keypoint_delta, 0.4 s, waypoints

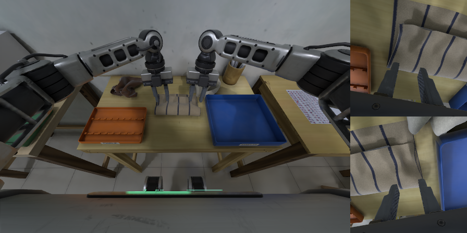R 89 372 343, -11 96 -26, 99 10 -4, 34. L -55 373 344, 10 96 -25, 99 -10 2, 34. Base. Head 0 56. Camera 440, 0 83 56, 100 0 0

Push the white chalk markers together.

R497499504539504501471497507 L503497486536500512457506511 B500500500 E499499
